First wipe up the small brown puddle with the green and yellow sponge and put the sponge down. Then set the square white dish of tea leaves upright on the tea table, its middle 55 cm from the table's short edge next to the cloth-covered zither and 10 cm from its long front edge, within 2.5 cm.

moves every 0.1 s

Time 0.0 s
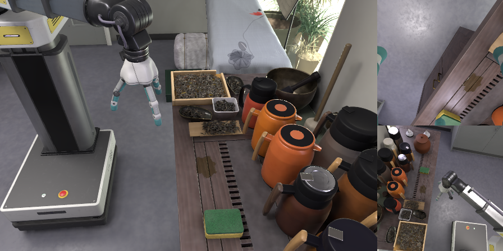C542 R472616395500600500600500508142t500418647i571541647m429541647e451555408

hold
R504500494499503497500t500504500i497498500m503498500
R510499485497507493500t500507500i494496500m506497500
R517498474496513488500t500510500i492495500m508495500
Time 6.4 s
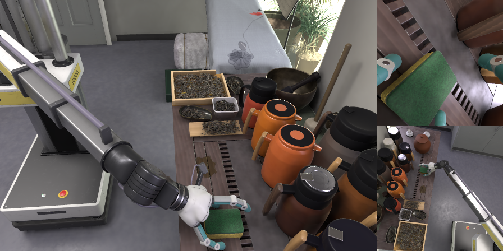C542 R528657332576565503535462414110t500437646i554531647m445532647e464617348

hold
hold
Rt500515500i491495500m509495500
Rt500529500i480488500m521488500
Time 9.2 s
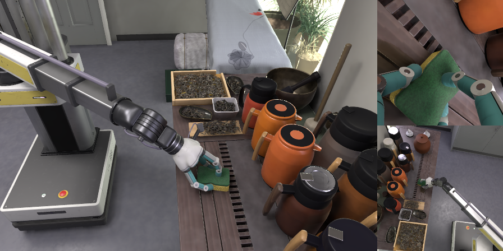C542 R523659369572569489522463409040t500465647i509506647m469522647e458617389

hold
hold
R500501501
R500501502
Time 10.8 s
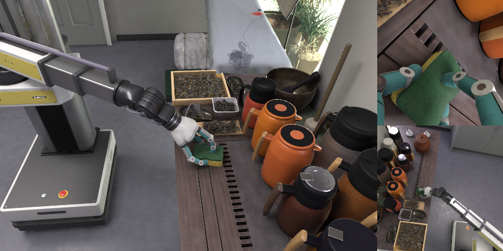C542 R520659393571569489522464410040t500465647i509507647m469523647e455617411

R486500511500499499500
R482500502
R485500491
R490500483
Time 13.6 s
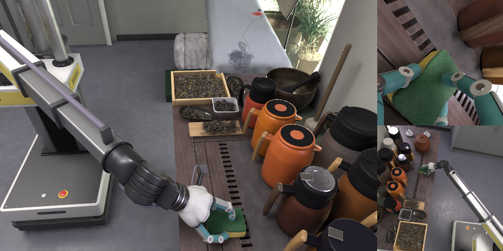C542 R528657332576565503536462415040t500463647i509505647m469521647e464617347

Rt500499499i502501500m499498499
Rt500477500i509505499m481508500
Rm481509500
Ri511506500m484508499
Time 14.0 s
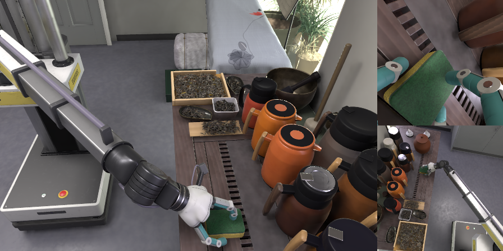C542 R528657332576565503536462414070t500443647i516509645m453527648e464617348

Ri509505501m493504499
hold
hold
hold
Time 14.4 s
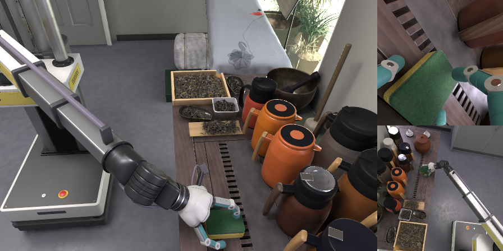C542 R528657332576565503536462415080t500441647i523513647m449530647e464617348

hold
hold
R497492500500500495500t500506500i497498500m503498500
R494483501500500490500t500510500i496498500m506496500
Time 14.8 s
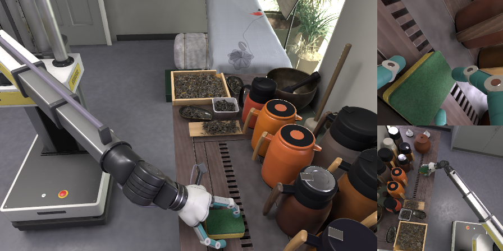C542 R527655332579562503534461414077t500444647i522513647m450529647e463617348

R492476507502501486500t500512500i496498500m508495500
R493474515503501485500t500511500i496498500m509494500
R496479530506502489500t500511500m510494500
R499487543509503494500t500511500m510494500
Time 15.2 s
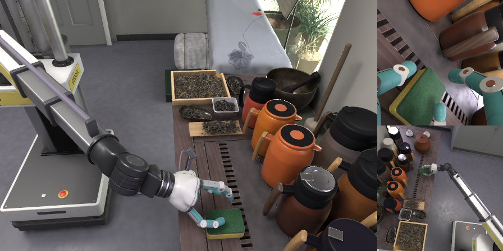C542 R525646341588547504525461411055t500458647i518510647m461522647e454617354

R501494551510504498500t500511499m510494500
R501497552510504499500t500511499m510494500
R502499552510504500500t500511500m511494500
R503499552510503501500t500511500m511494500
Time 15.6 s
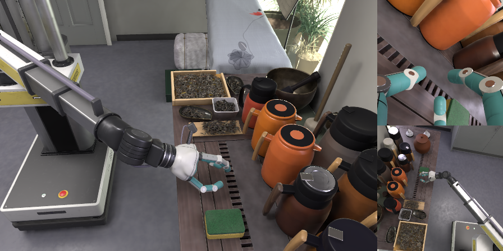C542 R526645362589545506519474405036t500472647i517510647m473515647e453617373

R503499552510503501500m511494500
R503499552510503501500t500505500m505497500
R503500552510503501500t500503500m505497500
R503500551510504501500t500503499i496498498m504498498
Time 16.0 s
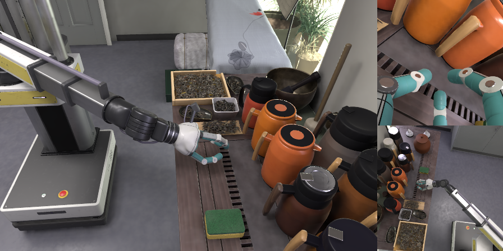C542 R527645384589545508515489402026t500479647i517510647m481511647e453617391

R503500551510504501500t500508497i489494495m511494495
R503500552510503501500t500501499i499499499m502499499
R504501552510503502500t500499501i504502502m498501502
R504501552510503502500
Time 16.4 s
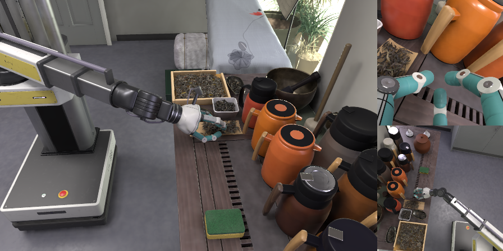C542 R529645406588546510510503401020t500481646i515509646m484509646e453617410

R504501552510503502500
R504501551509503502500
R504501548509503502500
R504500543508503502500
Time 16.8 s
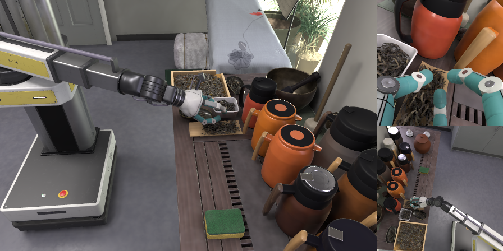C542 R530646427588546512505517402023t500481646i517510647m483510647e454617427

R503500534507502501500
R502500525505502501500
R501500513
hold
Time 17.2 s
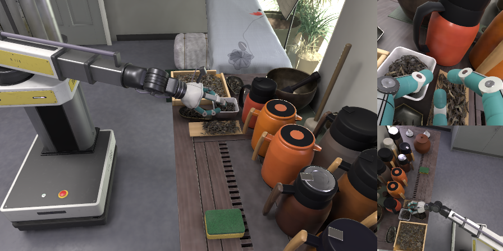C542 R531646435588547513502522403023t500481646i517510647m483510647e454617436

R500500500
hold
R501501500
R505505502500499503500
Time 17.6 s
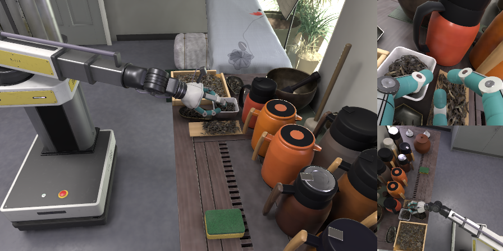C542 R531646435587547513502522403023t500481646i517510647m483510647e455617436

R510510504500499506500
R513513505500499508500
R513514505500498508500
R511514504500498509500
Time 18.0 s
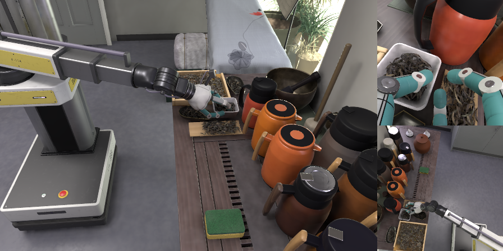C542 R536652438581556515502523403023t500481646i517510647m483510647e462617437

R509514503500498509500
R506511502500498507500
R504508501499499506500
hold
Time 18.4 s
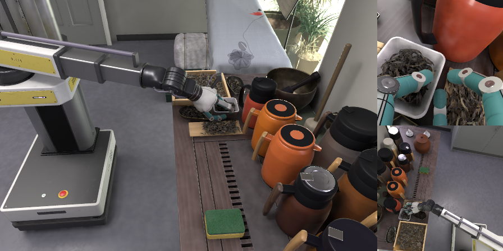C542 R539656438575564516502522403023t500481646i517510647m483510647e469617436

R500502501
hold
R500500500
hold
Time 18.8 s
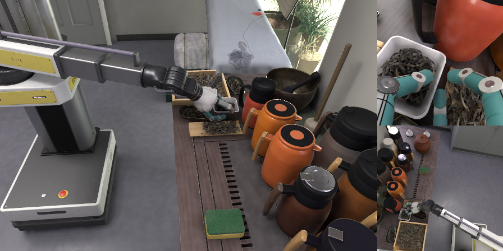C542 R539656438575564516502522402023t500481646i517510647m483510647e470617437

hold
R500501500i499500500m501499500
Rt500504500i496498500m504498500
R500501500500499501500t500505500i496497500m505497500
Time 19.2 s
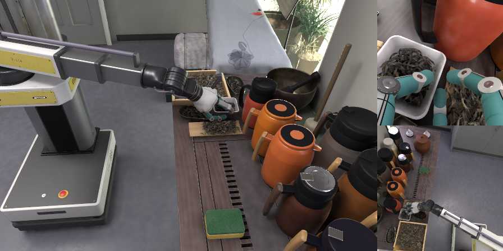C542 R539657438575564516502522402019t500483647i515509647m485509647e469617437

R500501501t500505500i496497500m505497500
R500501500500500501500t500505500i495497500m505497500
R500502500500500501500t500505500i495497500m505497500
R500502500t500505500i495497500m505497500
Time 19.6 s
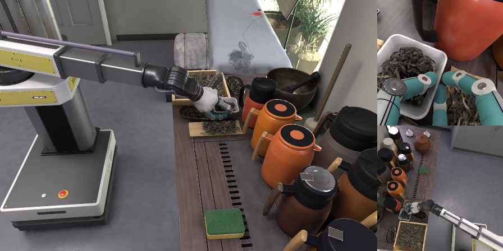C542 R539657439573566516502522402007t500488647i510506647m490506647e470617436

R500502500500500501500t500499500i495497500m506497500
R500502500i495497499m506497499
R500502500500500501500t500508496i492496495m508495495
R500501501t500522488i478487482m522487481
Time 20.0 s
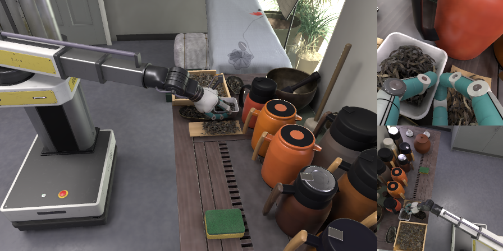C542 R539658439573567516502522403001t500488647i507503646m495503647e471617436

Rt500531479i467482467m533481466
Rt500532476i465480463m535479462
Rt500531477i466480464m534480463
Ri466480465
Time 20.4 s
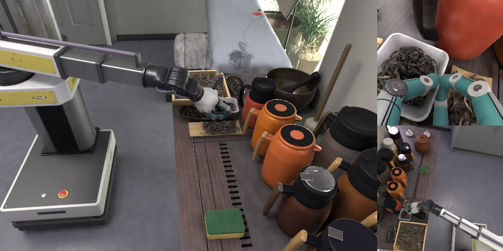C542 R539658439573567516502522402000t500491645i505504645m496504646e471617437

Rt500530478
R500499500
R500494500e501494499
R500486500e501486499
